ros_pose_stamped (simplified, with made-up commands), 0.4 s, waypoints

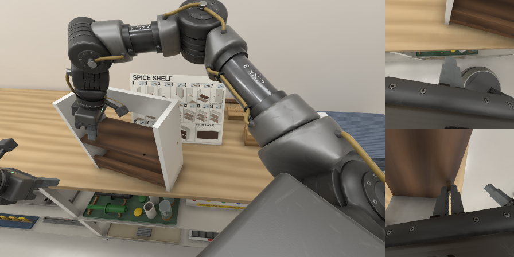R 603 -29 200, 18 30 -94, -85 52 0, 6. L 560 119 129, 29 -44 -85, -83 -55 0, 0. Base. Head -38 42. Camera 116 -51 560, 58 -46 -67, -62 -79 0
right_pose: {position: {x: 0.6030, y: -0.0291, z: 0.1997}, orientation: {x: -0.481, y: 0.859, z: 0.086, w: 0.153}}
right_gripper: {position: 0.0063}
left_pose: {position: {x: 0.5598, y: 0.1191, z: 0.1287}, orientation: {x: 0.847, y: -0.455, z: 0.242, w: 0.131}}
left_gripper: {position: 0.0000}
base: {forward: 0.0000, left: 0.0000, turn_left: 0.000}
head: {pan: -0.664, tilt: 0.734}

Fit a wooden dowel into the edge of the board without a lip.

right_pose: {position: {x: 0.6026, y: -0.0298, z: 0.1871}, orientation: {x: -0.481, y: 0.859, z: 0.086, w: 0.153}}
right_gripper: {position: 0.0000}
left_pose: {position: {x: 0.5597, y: 0.1189, z: 0.1288}, orientation: {x: 0.847, y: -0.455, z: 0.242, w: 0.131}}
left_gripper: {position: 0.0009}
head: {pan: -0.663, tilt: 0.734}
